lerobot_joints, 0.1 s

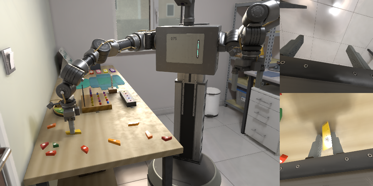R joints 89 21 -129 36 -64 30 -19, 669 -406 22, 0 0 -100, -76 -65 0, 23. L joints 140 49 -129 136 -69 22 -149, 384 330 237, 0 0 -100, -66 75 0, 110. Torso joints 707. Base. Camera 1340 286 515, -85 -41 -33, -42 91 -3
{"right_j1.pos": 89.4, "right_j2.pos": 21.3, "right_j3.pos": -128.7, "right_j4.pos": 36.0, "right_j5.pos": -64.2, "right_j6.pos": 29.9, "right_j7.pos": -18.5, "right_grip.pos": 21, "left_j1.pos": 139.7, "left_j2.pos": 48.6, "left_j3.pos": -129.3, "left_j4.pos": 135.7, "left_j5.pos": -68.6, "left_j6.pos": 22.1, "left_j7.pos": -148.7, "left_grip.pos": 100, "t1.pos": 707.0, "forward.pos": 0.0, "left.pos": 0.0, "turn_left.pos": 0.0}

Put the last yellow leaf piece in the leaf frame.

{"right_j1.pos": 90.0, "right_j2.pos": 21.7, "right_j3.pos": -128.3, "right_j4.pos": 36.7, "right_j5.pos": -64.8, "right_j6.pos": 29.5, "right_j7.pos": -18.2, "right_grip.pos": 0, "left_j1.pos": 139.7, "left_j2.pos": 48.6, "left_j3.pos": -129.3, "left_j4.pos": 135.7, "left_j5.pos": -68.6, "left_j6.pos": 22.1, "left_j7.pos": -148.7, "left_grip.pos": 100, "t1.pos": 707.1, "forward.pos": 0.0, "left.pos": 0.0, "turn_left.pos": 0.0}
